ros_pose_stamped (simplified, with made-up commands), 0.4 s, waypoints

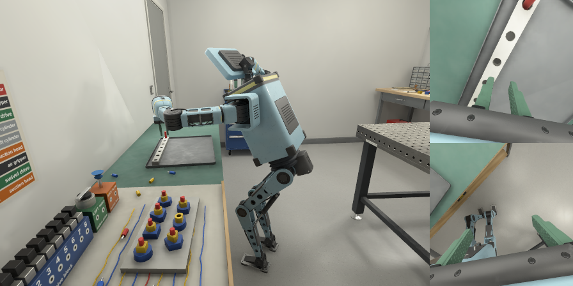R 307 -303 331, 0 0 -100, 0 -100 0, 110. L 580 264 104, -1 0 -100, -68 -74 1, 29. Base. Camera -424 1340 528, 48 -81 -33, -87 -49 -4
right_pose: {position: {x: 0.3073, y: -0.3027, z: 0.3312}, orientation: {x: -1.000, y: 0.000, z: 0.000, w: 0.001}}
right_gripper: {position: 0.1100}
left_pose: {position: {x: 0.5803, y: 0.2642, z: 0.1042}, orientation: {x: 0.932, y: -0.363, z: -0.007, w: 0.002}}
left_gripper: {position: 0.0285}
base: {forward: 0.0000, left: 0.0000, turn_left: 0.000}

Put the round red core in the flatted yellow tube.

right_pose: {position: {x: 0.3072, y: -0.3028, z: 0.3311}, orientation: {x: -1.000, y: 0.000, z: 0.000, w: 0.002}}
left_pose: {position: {x: 0.6751, y: 0.1505, z: 0.1014}, orientation: {x: 0.942, y: -0.334, z: -0.003, w: 0.000}}
base: {forward: -0.0001, left: 0.0001, turn_left: 0.000}
